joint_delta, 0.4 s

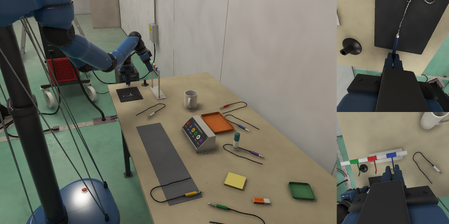R joints -42 47 58 -18 -89 48, 621 173 199, 39 -6 -92, -15 -99 0, 12. L joints 21 22 74 0 -97 -120, 539 389 38, 0 -1 -100, -99 16 0, 8. Torso joints 771. Base. Camera -44 -1343 850, 40 77 -50, 89 -46 0

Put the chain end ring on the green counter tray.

R486482572496444496496 L497478587516463530492 B500500500
